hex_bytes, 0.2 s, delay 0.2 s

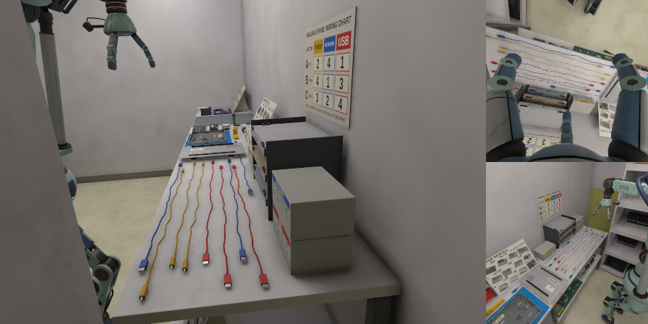R -378 -32 993, 0 100 0, 17 0 99, 142, tips 0 -82 147, 71 41 147, -71 41 147. Base. Camera 448, -2 31 95, 100 6 0

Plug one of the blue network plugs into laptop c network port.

8008008008008008000008008008008008008008008008009D56848D0
